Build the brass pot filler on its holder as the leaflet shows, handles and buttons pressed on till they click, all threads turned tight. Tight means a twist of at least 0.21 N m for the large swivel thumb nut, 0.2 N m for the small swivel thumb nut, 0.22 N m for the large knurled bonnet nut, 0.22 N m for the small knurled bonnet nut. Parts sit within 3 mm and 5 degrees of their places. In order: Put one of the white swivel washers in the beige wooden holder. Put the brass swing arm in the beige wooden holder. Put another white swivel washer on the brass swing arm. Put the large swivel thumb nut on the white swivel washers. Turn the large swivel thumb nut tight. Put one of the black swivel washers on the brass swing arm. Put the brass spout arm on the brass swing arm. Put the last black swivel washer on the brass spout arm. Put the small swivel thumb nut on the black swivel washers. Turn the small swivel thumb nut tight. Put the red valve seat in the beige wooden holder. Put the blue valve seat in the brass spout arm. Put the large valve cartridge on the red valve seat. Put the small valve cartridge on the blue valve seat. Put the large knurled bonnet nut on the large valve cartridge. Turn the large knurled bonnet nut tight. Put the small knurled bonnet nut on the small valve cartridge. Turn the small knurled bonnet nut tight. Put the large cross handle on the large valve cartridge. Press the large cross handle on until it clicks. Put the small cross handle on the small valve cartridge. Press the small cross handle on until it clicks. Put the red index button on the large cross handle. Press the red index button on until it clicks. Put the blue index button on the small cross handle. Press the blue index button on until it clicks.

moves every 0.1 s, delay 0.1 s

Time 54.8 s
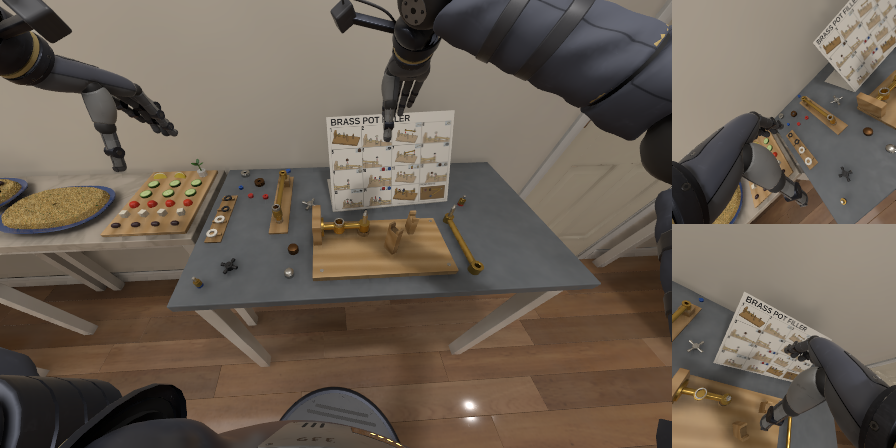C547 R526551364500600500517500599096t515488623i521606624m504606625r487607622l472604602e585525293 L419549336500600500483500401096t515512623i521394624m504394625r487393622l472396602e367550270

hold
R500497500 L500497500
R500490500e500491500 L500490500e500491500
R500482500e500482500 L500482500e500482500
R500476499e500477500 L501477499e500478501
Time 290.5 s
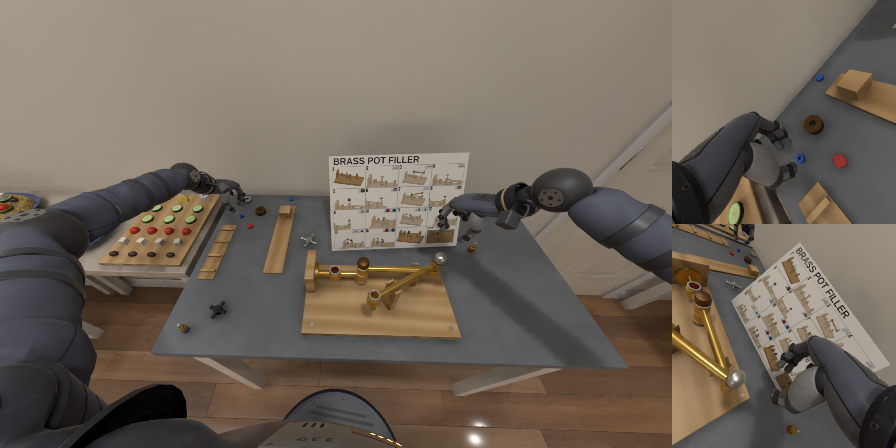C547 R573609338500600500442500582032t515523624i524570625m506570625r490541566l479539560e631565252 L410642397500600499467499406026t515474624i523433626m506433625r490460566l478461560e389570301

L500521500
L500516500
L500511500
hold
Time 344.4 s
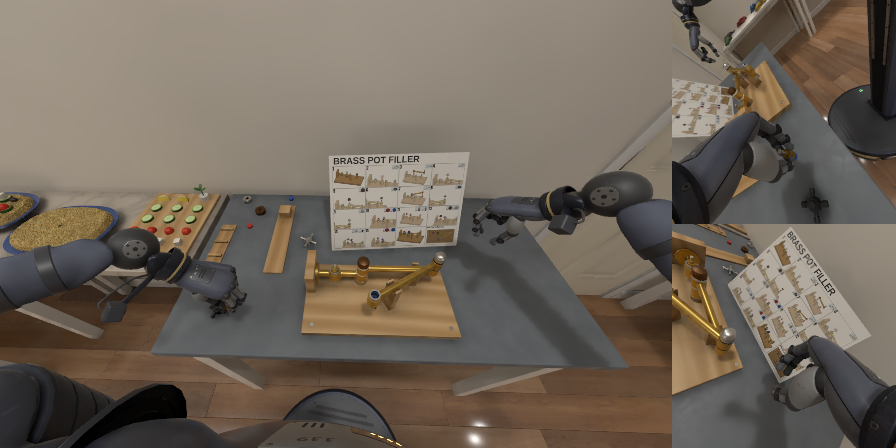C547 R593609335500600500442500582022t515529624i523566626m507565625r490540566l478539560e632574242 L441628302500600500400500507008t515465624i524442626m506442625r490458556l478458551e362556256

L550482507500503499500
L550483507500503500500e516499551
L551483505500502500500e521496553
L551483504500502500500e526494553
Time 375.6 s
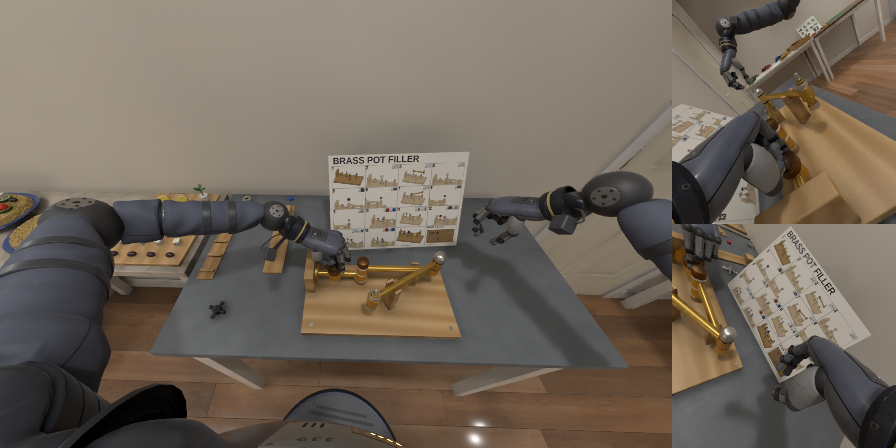C547 R593609335500600500442500582022t515529624i523566626m507565625r490540566l478539560e632573242 L500633325531594486407533514000t521456581i516443627m507456574r490460566l477461560e395568306

L475500500i502510497
L479500516i501509497
R499500501 L492503520i500503499
L505505519
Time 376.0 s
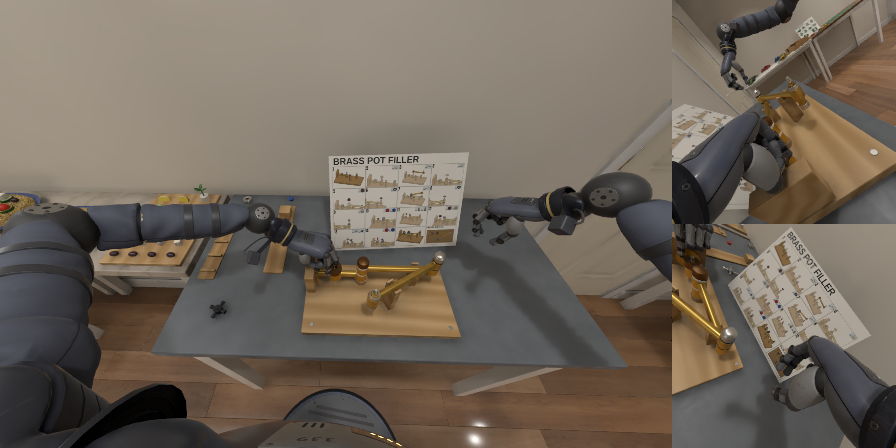C547 R593609335500600500442500582022t515529624i523566626m507565625r490540566l478539560e632573243 L492632327531594486407533514000t522453579i517454624m507456574r490460566l477461560e391568304

L510506517i500497501
L512505517t499503502
L519505517i498491504e519504513
L525504514t499502501i498488505e521503514
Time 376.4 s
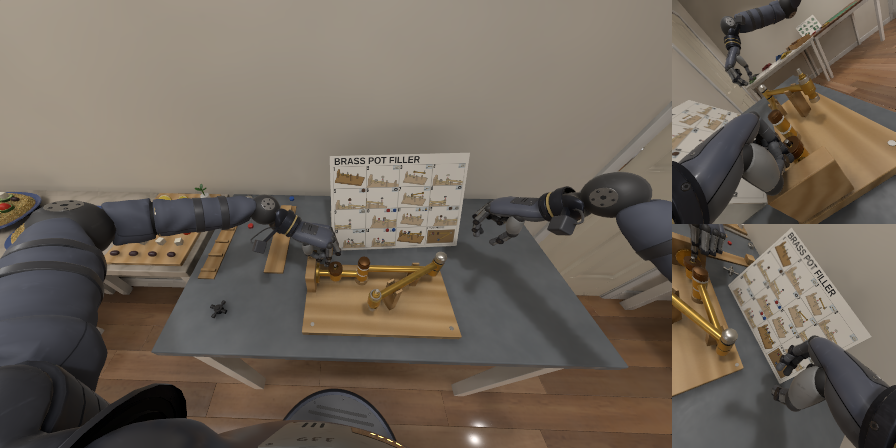C547 R593609335500600500442500582022t515529624i523566626m507565625r490540566l478539560e633573242 L497633333531594486406532514000t521456580i519462620m507456574r490460566l477461560e398569308

R503501500 L527503498i497487505e517501511
L521501484t500499500
R499498499 L502499482i500499500
L486499485i500501500
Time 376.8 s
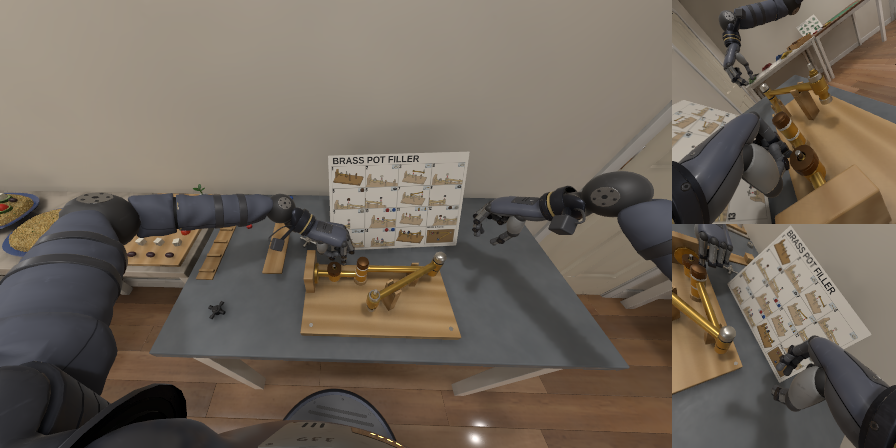C547 R593609335500600500442500582022t515529624i523566626m507565625r490540566l478539560e632573242 L505634331531594486407533515000t521456581i517451625m507456574r490460566l477461560e401569310

L485500488
L488501487
L483501485i502509497
L477500486i502512497
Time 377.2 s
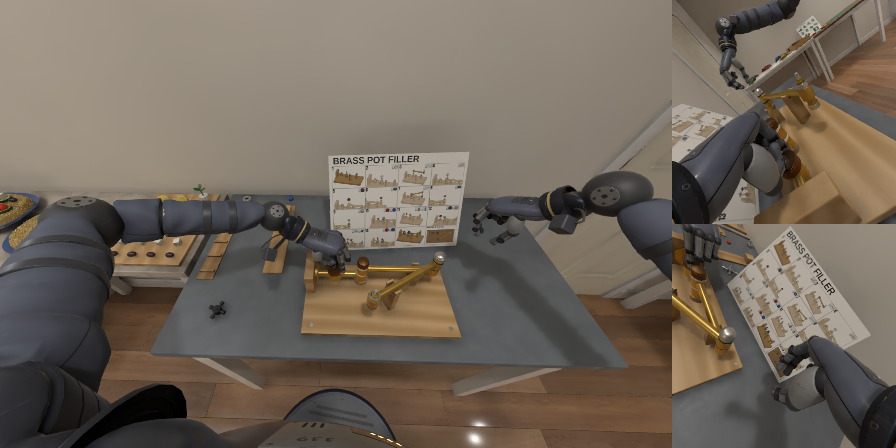C548 R593609335500600500442500582022t515529624i523566626m507565625r490540566l478539560e632573242 L500633325531594486407533514000t521456581i516443627m507456574r490460566l477461560e394569306

L474500500i502513496
R498500500 L478500515
L492504520i500502499e504501503
L505506519t500503501
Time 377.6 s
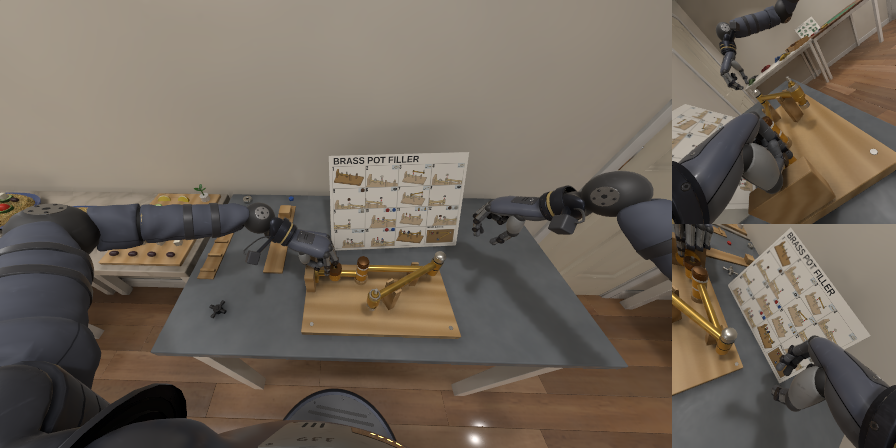C547 R593609335500600500442500582022t515529624i523566626m507565625r490540566l478539560e632573243 L492632326531594486407533514000t522452578i518455623m507456574r490460566l477461560e391568304

L510506517t499503502
L511505517t499503502i499495502
L517504518t499504502i498491504
L524503515t499504502i498489505
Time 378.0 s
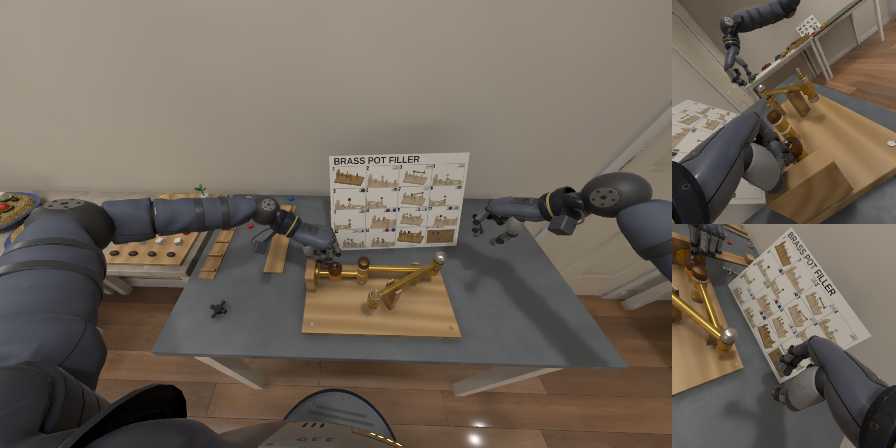C547 R593609335500600500442500582022t515529624i523566626m507565625r490540566l478539560e633573242 L496633333530594486406532514000t522455580i519463620m507456574r490460566l477461560e398569308

L527502499t499502501i498488505
L522501484t500499500e509498506
L503500481t500498499i500499500
L487499485i500501500
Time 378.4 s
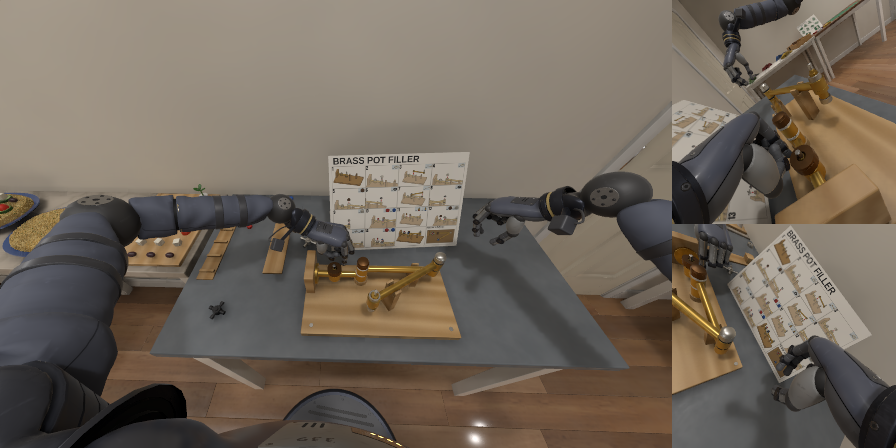C547 R593609335500600500442500582022t515529624i523566626m507565625r490540566l478539560e632573242 L505634330531594485407533515000t521457581i517451625m507456574r490460566l477461560e401569310

L484500488
L488501488
L484501485i502510497
L478501486i502512497
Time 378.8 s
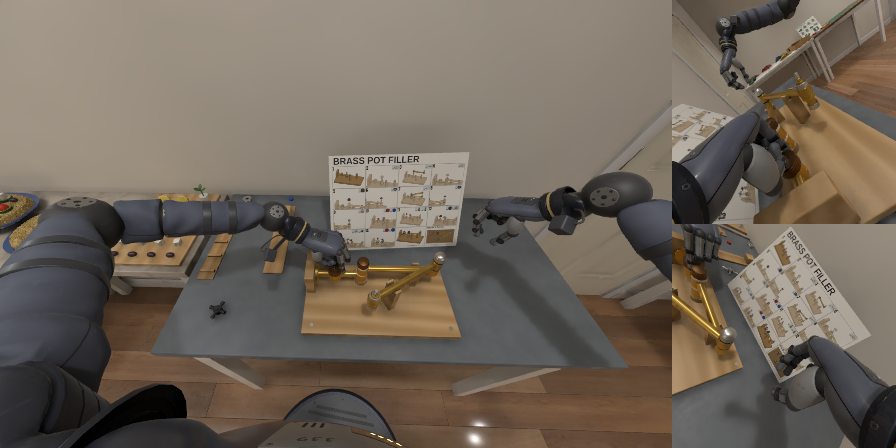C547 R593609335500600500442500582022t515529624i523566626m507565625r490540566l478539560e632573242 L500634325531594486407533514000t521456580i516443627m507456574r490460566l477461560e395569306

L474500500i502513496
L477500515i501509497e492497494
L491504520i499500500
L505506520t500503502i499498501
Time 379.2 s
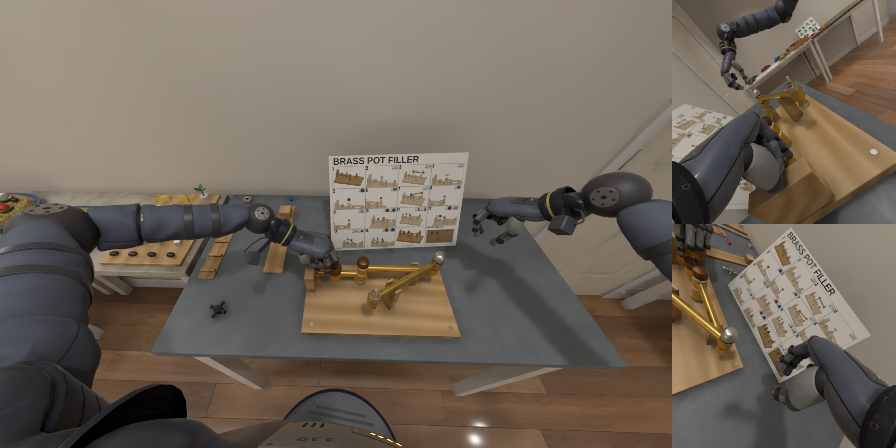C547 R593609335500600500442500582022t515529624i523566626m507565625r490540566l478539560e632573243 L492632326531594486407533514000t522452578i518454624m507456574r490460566l477461560e392567305

L510507518
L512507518t499503502i499495502
L519507517t499503502i499494502
L527506514
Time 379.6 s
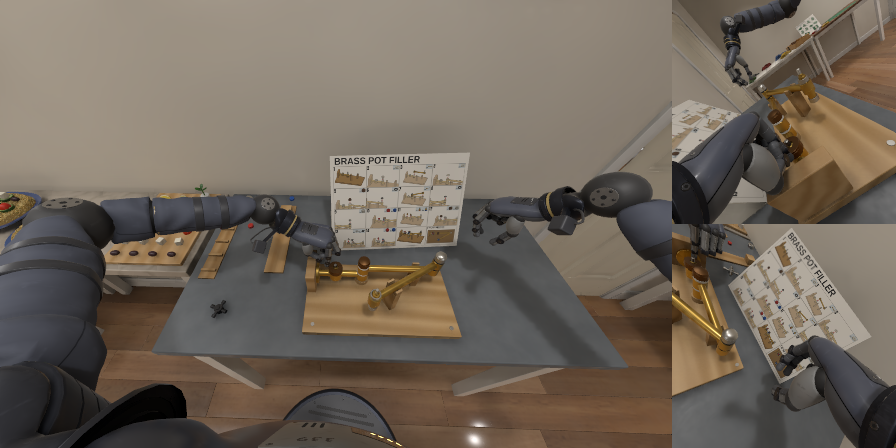C547 R593608335500600500442500582022t515529624i523566626m507565625r490540566l478539560e634573242 L496633333530594487406532514000t522456580i519460621m507456574r490460566l477461560e399569309

R503501500 L528504498i499492503
L521500484t500499500i499494502
R498498499 L502499481t500499499i500499501e495495498
L486499485i500501500
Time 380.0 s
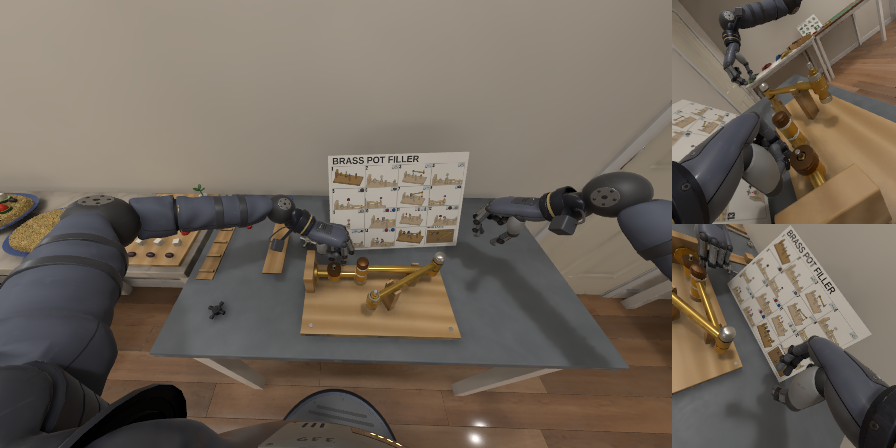C547 R593609335500600500442500582022t515529624i523566626m507565625r490540566l478539560e632573242 L505634331531594486407533515000t521457581i517452624m507456574r490460566l477461560e401569310

L485500488
L488501487i500503499
L484501485i501509497
L477501486i501511497
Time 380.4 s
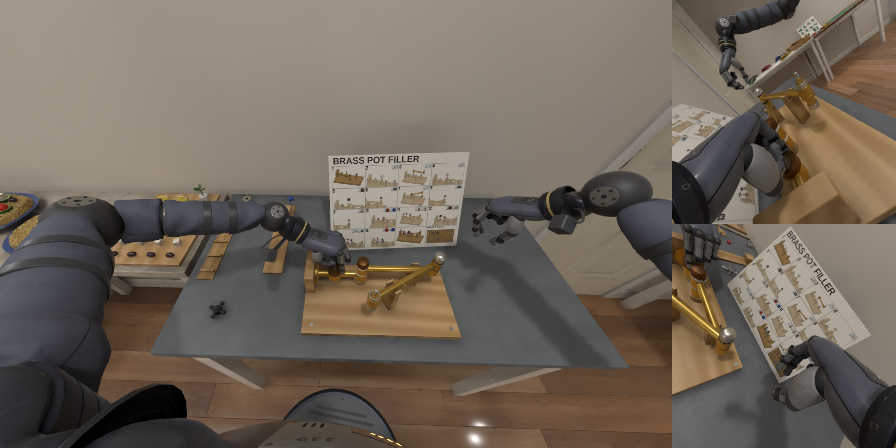C547 R593609335500600500442500582022t515529624i523566626m507565625r490540566l478539560e632573242 L500634325531594486407533514000t521456580i516444627m507456574r490460566l477461560e394568306

L473501501
L477501516i501504499e493500494
L491505520i500499500e503502502
L504507520t499502501e511505508
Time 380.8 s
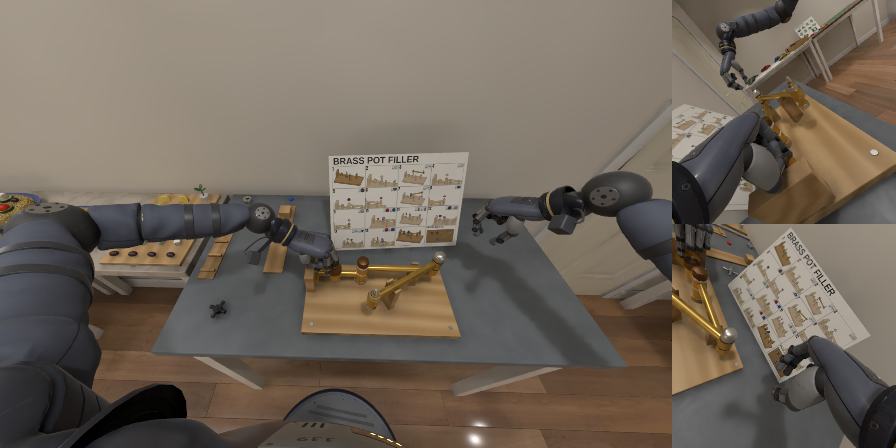C547 R593609335500600500442500582022t515529624i523566626m507565625r490540566l478539560e632573243 L492632327531594486406532514000t522453579i517453624m507456574r490460566l477461560e391567305

R499501502 L509508519t499503502i500498501e514506510
L511507517t499503502i499495502
L517506517t499503502i498492504
L523506516t499503502
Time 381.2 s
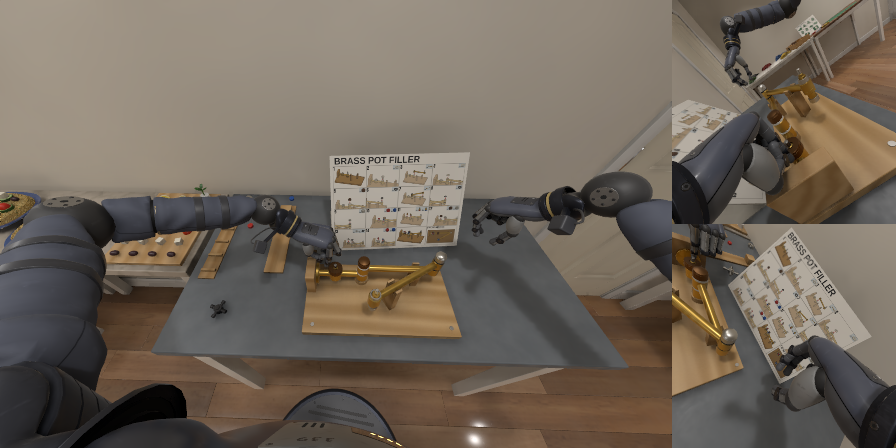C547 R593608335500600500442500582022t515529624i523566626m507565625r490540566l478539560e633573242 L496633333530594486406532514000t521456580i519463620m507456574r490460566l477461560e399568309

L519503509i498489505
R502500499 Lt500499500i498491503
R499499499 Li500498501
Lt500498499
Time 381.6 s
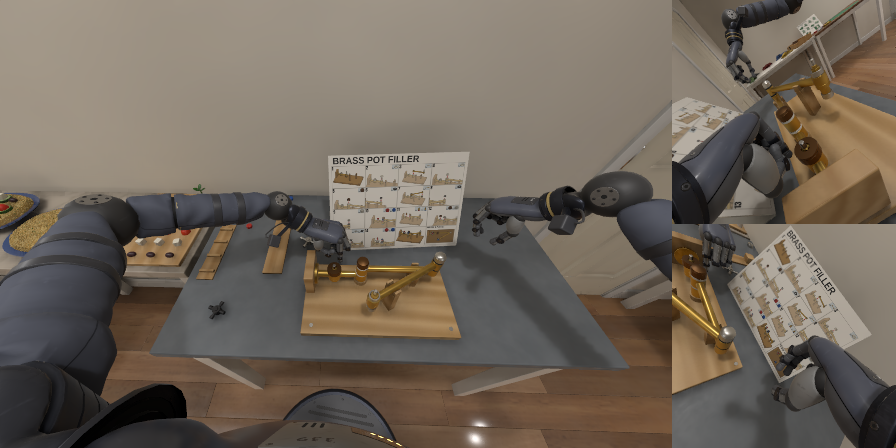C547 R593609335500600500442500582022t515529624i523566626m507565625r490540566l478539560e632573242 L501634336531594486407533514000t521457581i517451625m507456574r490460566l477461560e401570310

Li500502500
L500501501
R501500500
hold
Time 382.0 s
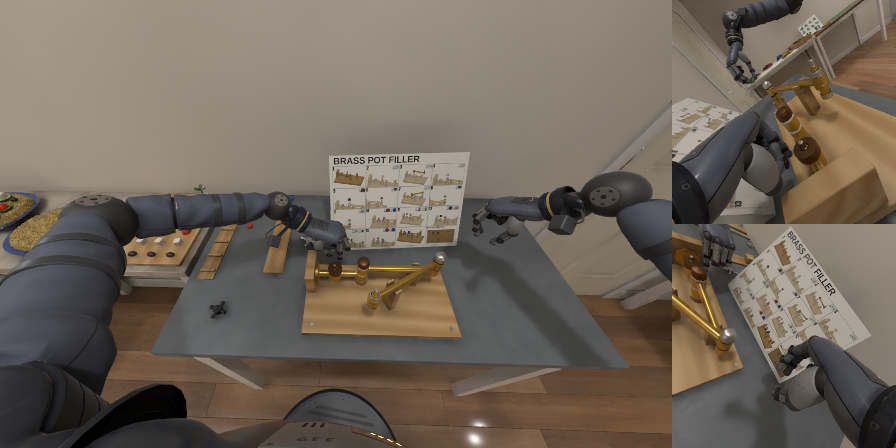C547 R593609335500600500442500582022t515529624i523566626m507565625r490540566l478539560e632573242 L501634336531594486407533514000t521456581i517453624m507456574r490460566l477461560e402570310

hold
hold
hold
hold
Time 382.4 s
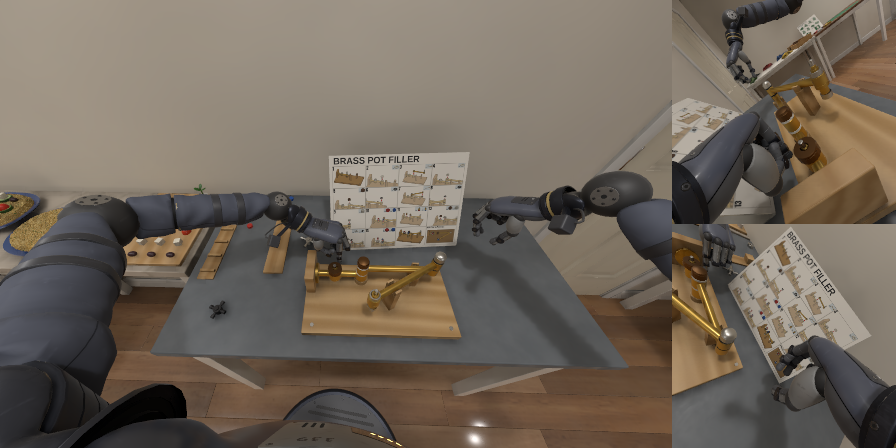C547 R593609335500600500442500582022t515529624i523566626m507565625r490540566l478539560e633573242 L501634336531594486407533514000t521456580i517453624m507456574r490460566l477461560e402570310

hold
L499499499
hold
hold
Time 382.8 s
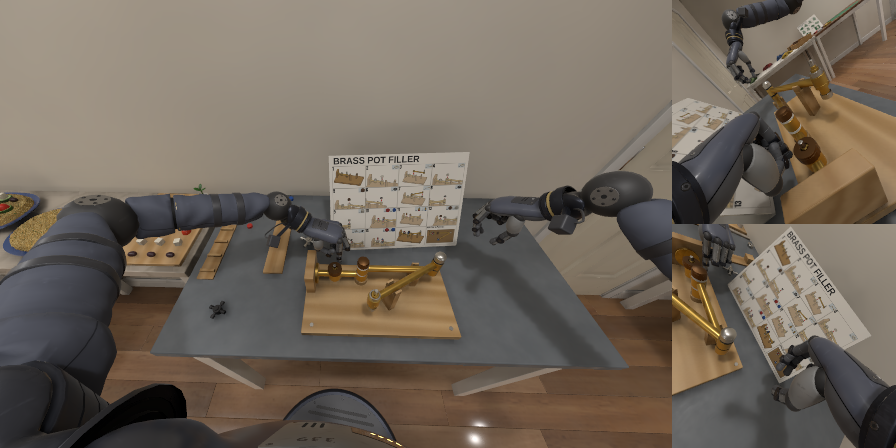C547 R593609335500600500442500582022t515529624i523566626m507565625r490540566l478539560e633573242 L501634336531594486407533514000t521456580i517453624m507456574r490460566l477461560e401570310

hold
Le500504499
Le499514496
Le497522492
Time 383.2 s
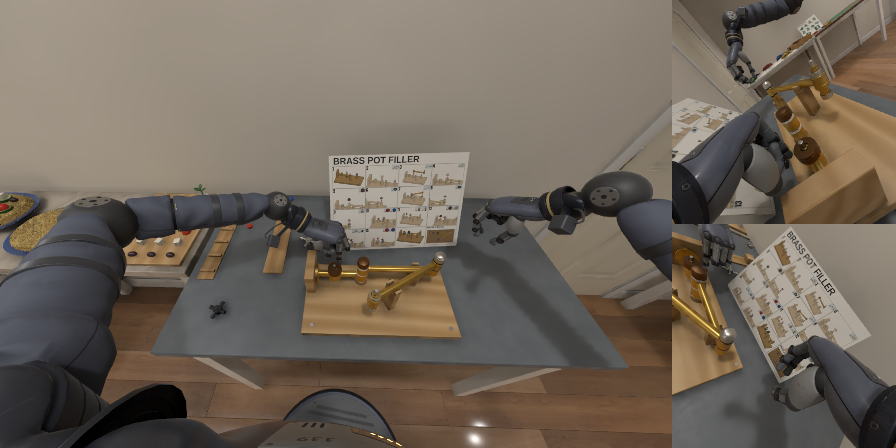C547 R593609335500600500442500582022t515529624i523566626m507565625r490540566l478539560e632573242 L501634336531594486407533515000t521456580i517453624m507456574r490460566l477461560e401573309

Le498522492
L500500500e499523491
Le501524491
Le502525490
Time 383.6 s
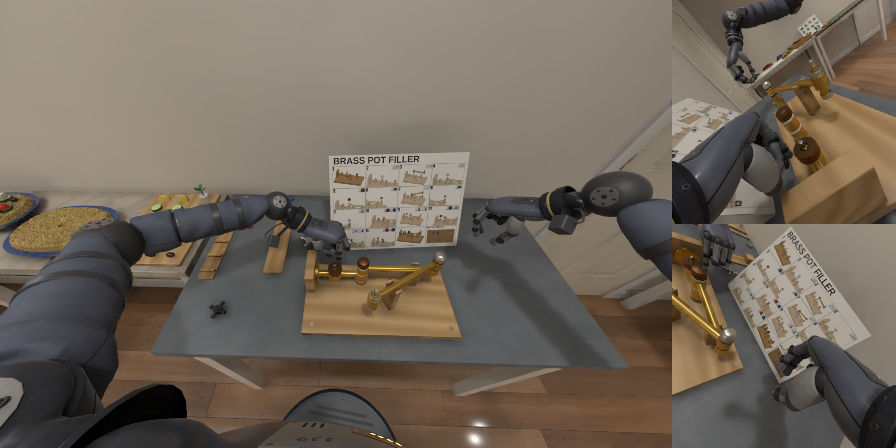C547 R593609335500600500442500582022t515529624i523566626m507565625r490540566l478539560e633573242 L501634336531594486407533514000t521456580i517453624m507456574r490460566l477461560e400583305

Le503525490
Le505525490
Le507525489
Le508525489
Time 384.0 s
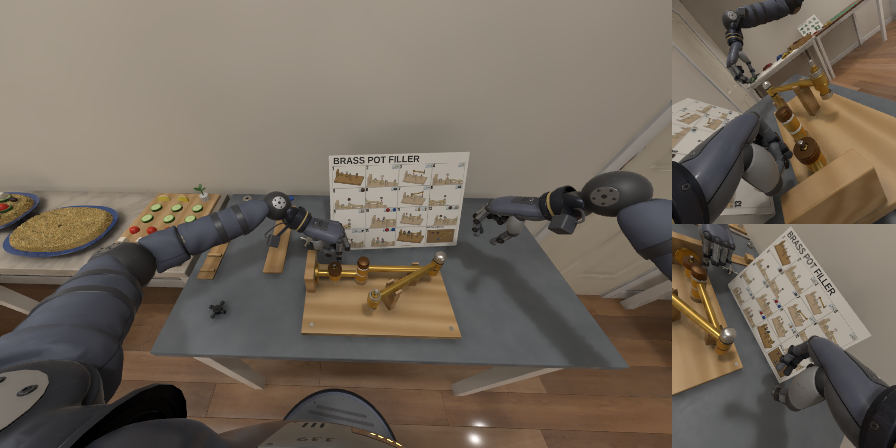C547 R593609335500600500442500582022t515529624i523566626m507565625r490540566l478539560e633573242 L501634336531594486407533514000t521456580i517453624m507456574r490460566l477461560e402594301

Le510525489
Le512525488
L506500492e512523488
L513501482e508516491
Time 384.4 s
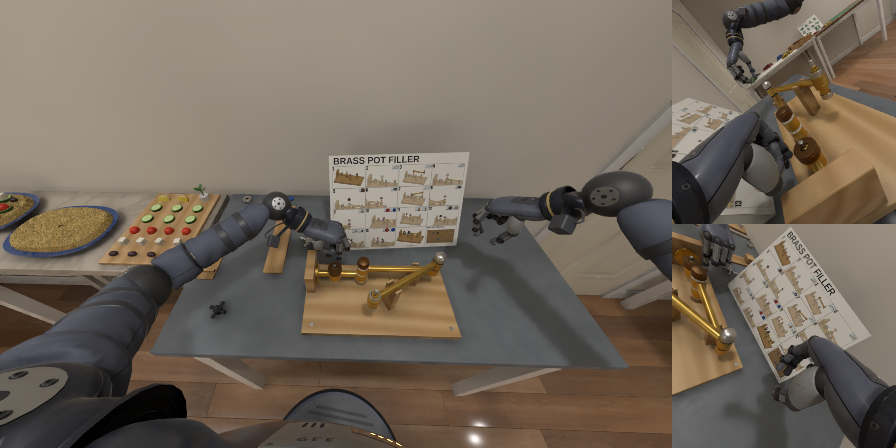C547 R593609335500600500442500582022t515529624i523566626m507565625r490540566l478539560e633573242 L502634334531594486407533514000t521456580i517453624m507456574r490460566l477461560e407605295

L507500480
L492499484
L486499487
L487501487
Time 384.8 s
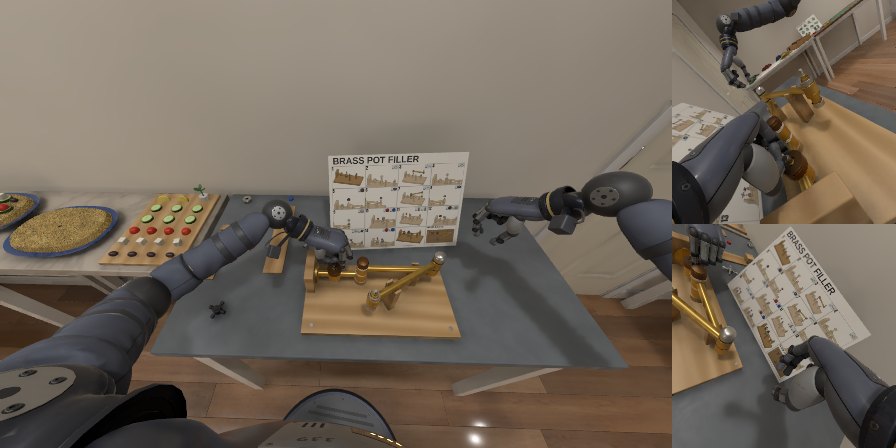C547 R593609335500600500442500582022t515529624i523566626m507565625r490540566l478539560e632573242 L501634327531594486407533514000t521456581i516445626m507456574r490460566l477461560e403606291

L484501486i501505499
L477501484i502509498
L474500496i502511497
L476501512
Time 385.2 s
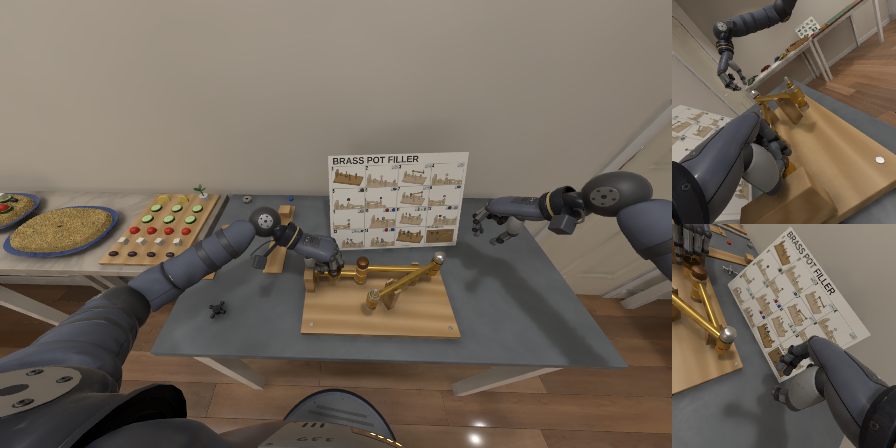C547 R593609335500600500442500582022t515529624i523566626m507565625r490540566l478539560e632573243 L494633323531594486407533514000t521454579i518452625m507456574r490460566l477461560e396605287

L487504519i500501500
L500507520t500503502
L508508519i499500500
L510508519t499503502
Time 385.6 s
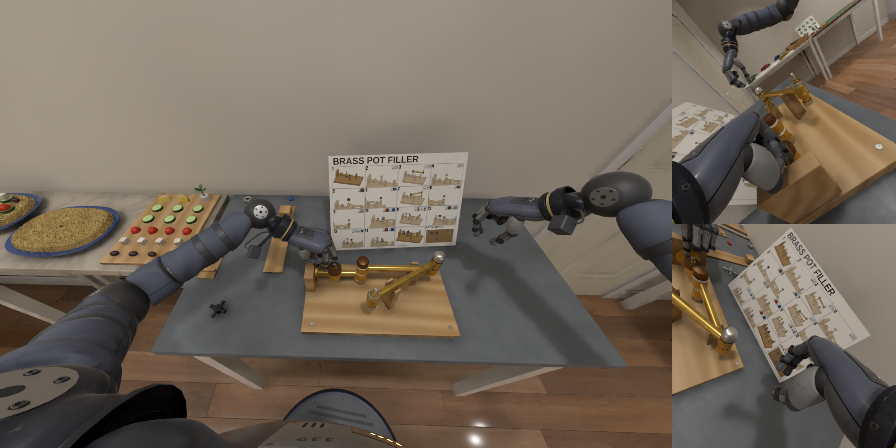C547 R593608335500600500442500582022t515529624i523566626m507565625r490540566l478539560e633573243 L494632330530594486406532514000t522454579i518458622m507456574r490460566l477461560e400604291

L517508518t499504502
L524507517i499494502
R503501500 L528506504i498490504
L525502487i498491503
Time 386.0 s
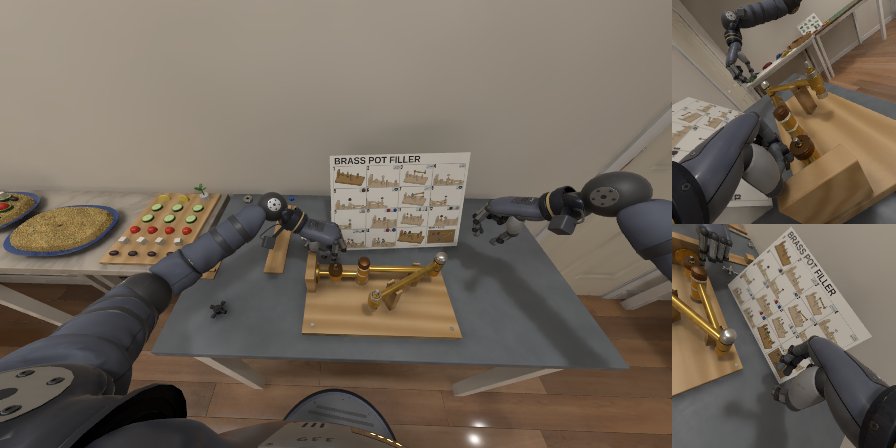C548 R593609334500600500442500582022t515529624i523566626m507565625r490540566l478539560e633573241 L502634334530594485406532514000t521458581i518455623m507456574r490460566l477461560e408606294

R500499498 L509499480t500498500i499495502
L490499483t500498499i500499500
R497499501 L484500488i500501500
L488501488i500502500
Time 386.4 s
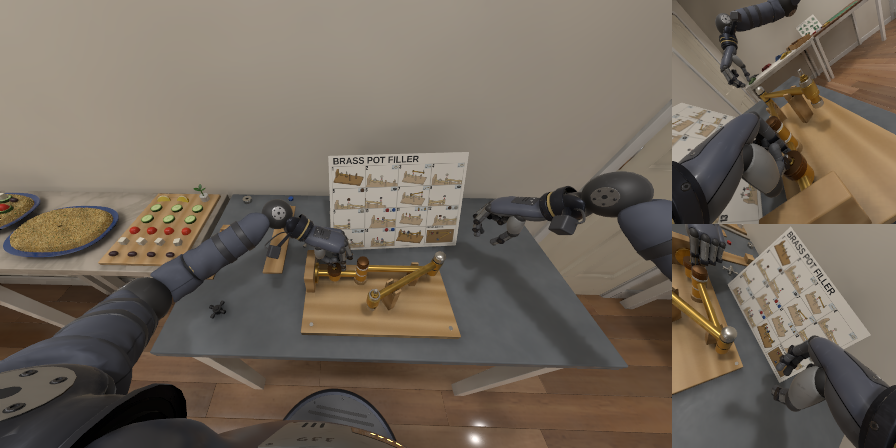C547 R593609335500600500442500582022t515529624i523566626m507565625r490540566l478539560e633573242 L502634327531594486407533514000t521456580i516443627m507456574r490460566l477461560e404607291

L486500486
R500500499 L479500483i501509498
L475500495i502510498
L475501512i501508498
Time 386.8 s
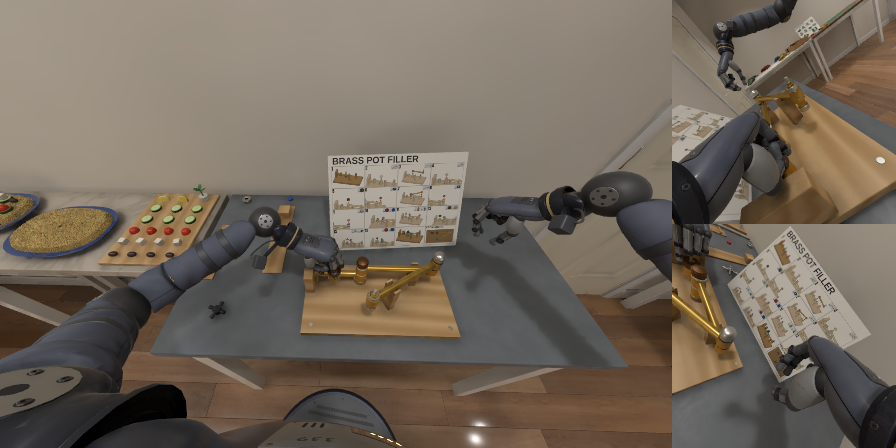C547 R593609335500600500442500582022t515529624i523566626m507565625r490540566l478539560e632573243 L495633323531594486407533514000t521454579i517450625m507456574r490460566l477461560e397605287

L486505520i501503499
L501507520t500502502i500501500
L508508518t499505503
L510507518t499503502i499498501e514501512
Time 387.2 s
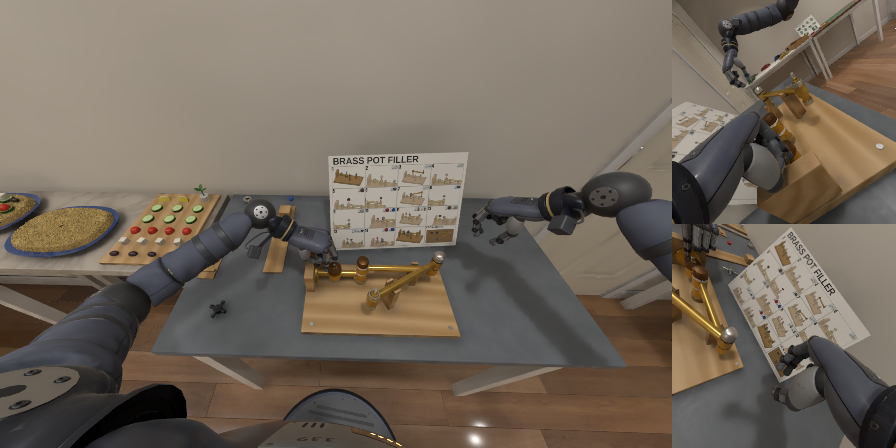C547 R593609335500600500442500582022t515529624i523566626m507565625r490540566l478539560e633573243 L494633329530594486406532514000t522454579i518459622m507456574r490460566l477461560e400605291

L516507520t498504502i499495502
L523507521t498504502i499494503
R503502502 L522502515i498489505
L514492504t499501501i498488505
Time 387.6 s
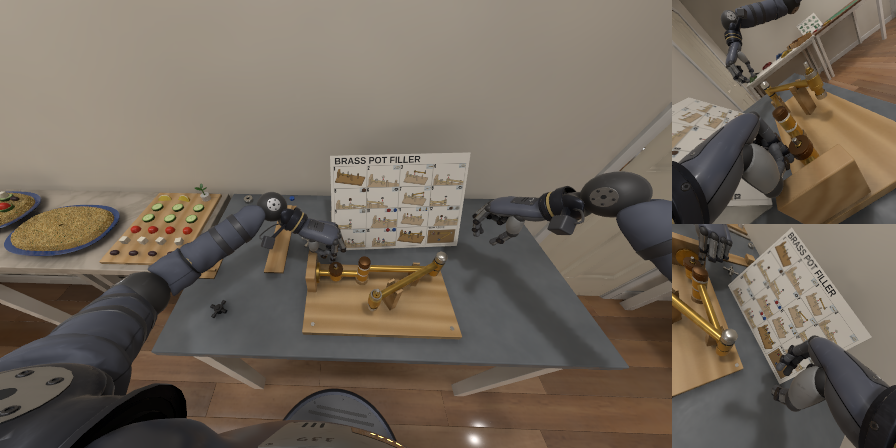C548 R593609334500600500442500582022t515529624i523566626m507565625r490540566l478539560e633573241 L501634335530594486406532514000t520458581i518456623m507456574r490460566l477461560e407605295

L503484499500498501500t500498499
R497498498 L497482497499494502500i500499500
L497487497499491503500t501498499
L499492498498488505500
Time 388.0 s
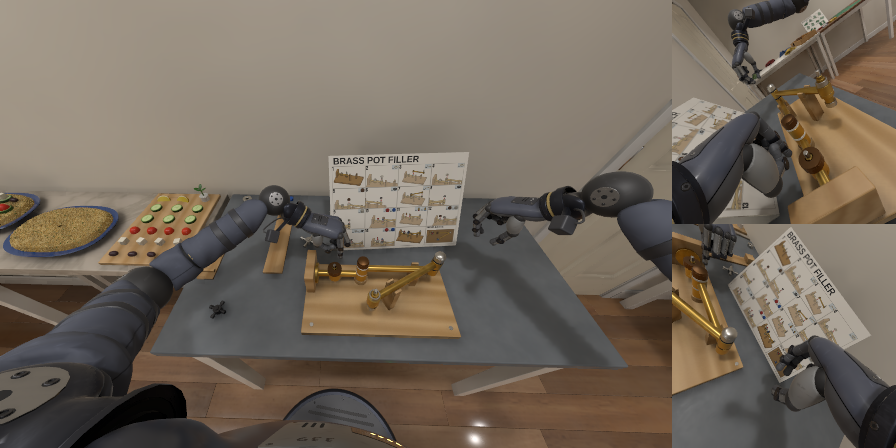C547 R593609335500600500442500582022t515529624i523566626m507565625r490540566l478539560e633573242 L501627335529595487405530506000t521456580i517452625m507456574r490460566l477461560e405602296

L500495497498487506500i500502500
R501500500 L500496496499487506500i500502499
L499497495499486505500i500502500
L499498495499486505500i500500501
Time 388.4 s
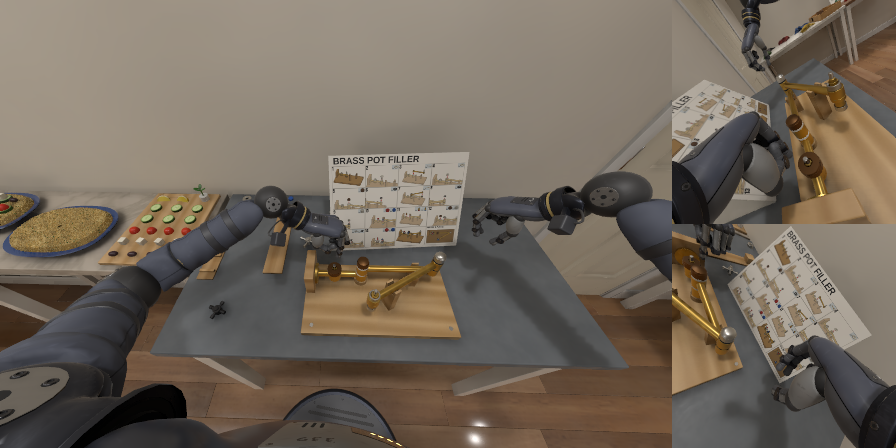C547 R593609335500600500442500582022t515529624i523566626m507565625r490540566l478539560e632573242 L500625333523597490403521486000t521456580i517454624m507456574r490460566l477461560e401600295

L499499496499486505500i500501500
L499498497499486505500i500499500
L499499496499486505500
L499499495499487506500
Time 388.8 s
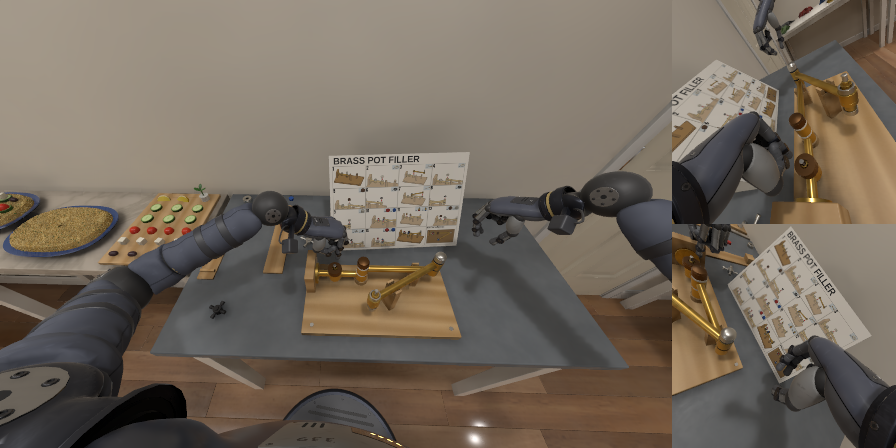C547 R593609335500600500442500582022t515529624i523566626m507565625r490540566l478539560e632573242 L500625332517598493407513465000t521456580i518454624m507456574r490460566l477461560e399599294

L499499495499487506500i500498501
L500499496500486505500i500498501
L500499497501486505500
L499499496501486505500
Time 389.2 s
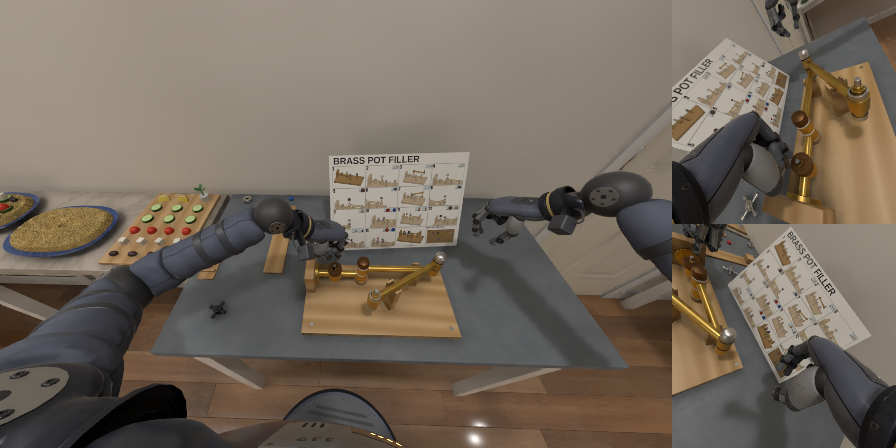C547 R593609335500600500442500582022t515529624i523566626m507565625r490540566l478539560e633573242 L499625330510599496415506447000t521456580i518453624m507456574r490460566l477461560e401600295

L499499496500486505500
L499500495500486505500
L500499496501486504500
L500499497502487504500
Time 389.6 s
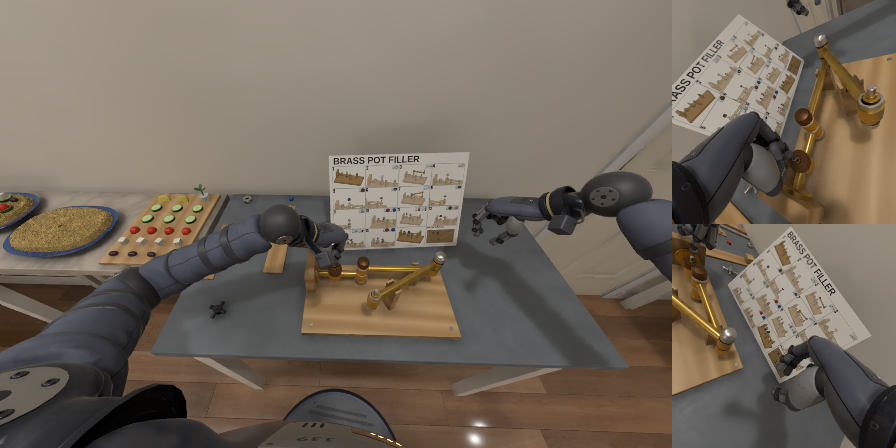C547 R593609335500600500442500582022t515529624i523566626m507565625r490540566l478539560e633573242 L499624328504600498429502430000t521456580i518452625m507456574r490460566l477461560e404602296

L499499497502490504500
L500500497501492503500
L500500498
L500500499500498501500
